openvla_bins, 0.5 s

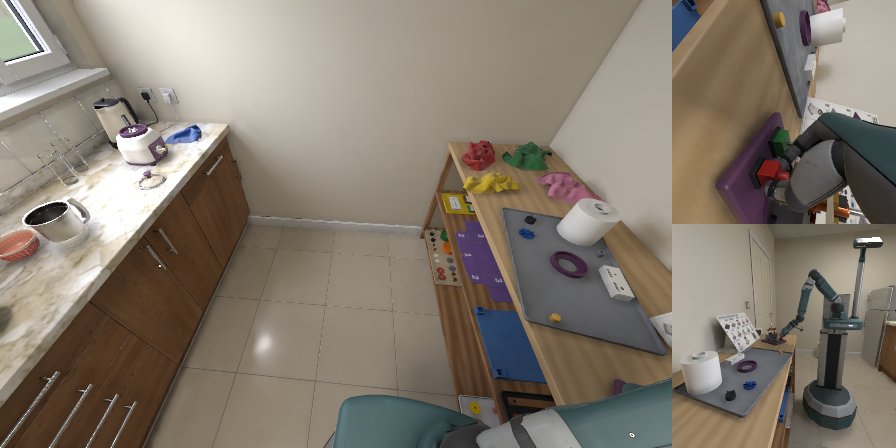R 689 447 581, 49 82 28, 62 -56 55, 8, tips 15 30 124, 15 61 125, 7 45 63. Base. Camera 780, 0 -70 -71

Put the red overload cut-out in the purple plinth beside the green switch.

128 132 132 128 128 128 0 128 128 128 128 128 128 128 128 128 128 128 128
